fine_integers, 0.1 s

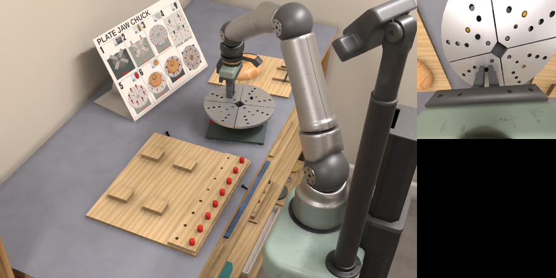R 442 -321 100, 0 0 -100, -11 99 0, 8. Base. Camera -130 1112 1205, 32 -70 -65, -91 -42 0
44165,-32074,9985,-1661,31356,-20,848,0,0,0

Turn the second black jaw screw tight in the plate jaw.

44168,-32076,9994,5499,30917,-23,0,0,-1,0
